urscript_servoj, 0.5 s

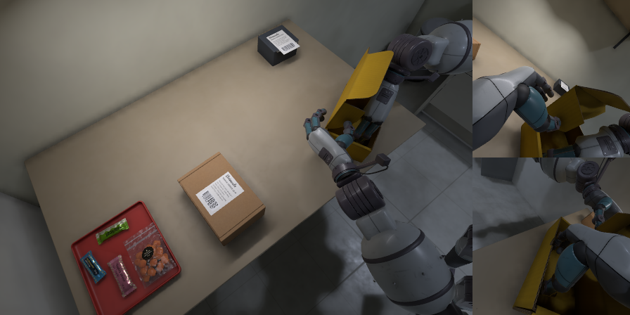R joints 62 44 -44 98 80 -68 -52, 692 -172 22, 11 0 -99, 12 99 1, 91, tips 19 2 153, 30 113 154, 6 113 155. L joints 56 24 -38 91 74 -31 41, 795 -70 139, -3 -95 -30, -100 5 -4, 54, tips 20 -19 153, 30 -95 155, 6 -93 155. Torso joints 470. Base. Camera 846 435 776, 22 -40 -89, -91 -41 -4
servoj([1.0763, 0.7674, -0.7620, 1.7048, 1.4026, -1.1943, -0.9052]) # right
rq_move(61) # right
set_thumb([0.019, 0.002, 0.153]) # right
set_index([0.030, 0.113, 0.154]) # right
set_middle([0.006, 0.113, 0.155]) # right
servoj([0.9766, 0.4247, -0.6592, 1.5948, 1.2973, -0.5466, 0.7187]) # left
rq_move(139) # left
set_thumb([0.020, -0.019, 0.153]) # left
set_index([0.030, -0.095, 0.155]) # left
set_middle([0.006, -0.093, 0.155]) # left
set_torso([0.470])
set_base([0.000, 0.000, 0.0000])

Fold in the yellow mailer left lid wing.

servoj([1.0695, 0.7652, -0.7659, 1.6957, 1.3960, -1.1865, -0.9116]) # right
rq_move(64) # right
set_thumb([0.022, 0.003, 0.153]) # right
servoj([1.0364, 0.3776, -0.6839, 1.5519, 1.2338, -0.6464, 0.8674]) # left
rq_move(165) # left
set_thumb([0.022, -0.021, 0.153]) # left
set_index([0.030, -0.085, 0.155]) # left
set_middle([0.006, -0.081, 0.155]) # left
set_base([0.000, 0.000, -0.0003])
